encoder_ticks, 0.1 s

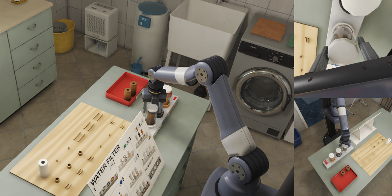R joints 28 52 67 0 61 31, 545 -258 130, 0 0 -100, -85 -52 0, 64. Torso joints 592. Base. Camera 155 884 1198, 27 -72 -64, -90 -43 10
2367,2642,2808,2049,2740,2395,64,592,0,0,2048

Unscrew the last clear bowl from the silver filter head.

2366,2642,2808,2048,2741,2703,64,592,0,0,2048
